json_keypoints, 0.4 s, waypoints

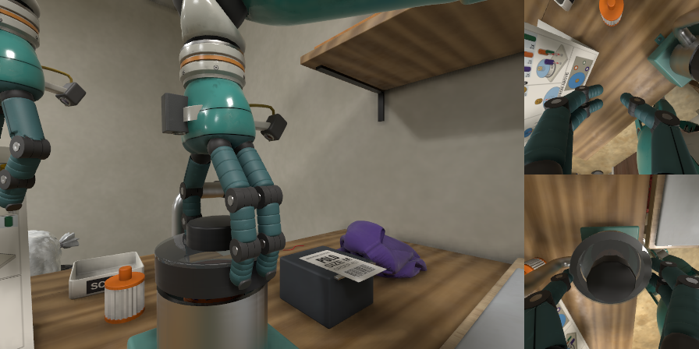R 396 134 1016, 1 -2 -100, -57 -82 1, 101, tips 0 -61 146, 12 58 146, -12 57 146. L 337 339 1065, 0 1 -100, 0 -100 -1, 24, tips 0 21 146, 12 -20 146, -12 -20 146. Base. Head 17 0. Camera 193 27 1082, 95 30 0, 30 -95 0
{"right": {"points": [394.4, 136.8, 1136.0, 430.3, 184.1, 1015.5, 361.6, 84.7, 1016.6], "thumb": [0.0, -60.6, 146.0], "index": [11.5, 57.7, 146.1], "middle": [-11.5, 57.1, 146.2]}, "left": {"points": [337.0, 337.8, 1185.1, 337.1, 317.0, 1064.9, 336.9, 360.9, 1065.3], "thumb": [0.0, 21.2, 145.5], "index": [11.5, -19.8, 146.3], "middle": [-11.5, -19.8, 146.3]}, "base": [0.0, 0.0, 0.000], "head": [0.303, 0.001]}

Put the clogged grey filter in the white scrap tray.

{"right": {"points": [453.5, 75.5, 1168.8, 493.2, 109.9, 1048.6, 416.1, 37.7, 1048.9], "thumb": [0.0, -33.8, 146.6], "index": [11.5, 33.1, 146.4], "middle": [-11.5, 33.5, 146.5]}, "left": {"points": [365.2, 235.2, 1172.0, 365.2, 214.3, 1051.8, 365.2, 258.4, 1052.2], "thumb": [0.0, 21.1, 145.7], "index": [11.5, -20.6, 146.5], "middle": [-11.5, -20.6, 146.5]}, "base": [-0.1, -0.1, 0.000], "head": [0.303, -0.001]}
